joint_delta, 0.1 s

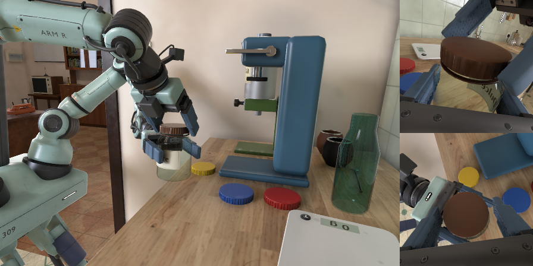R joints -18 25 -3 69 15 68 105, 455 -15 154, 12 60 -79, 99 -16 3, 84. L joints 19 30 38 119 143 40 -12, 470 -34 97, 72 -69 -4, -69 -72 5, 81. Torso joints 274. Camera 658 -530 279, -26 93 -24, 96 28 2

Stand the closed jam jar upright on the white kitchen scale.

R565395535730697247450500 L513492521504501475559490
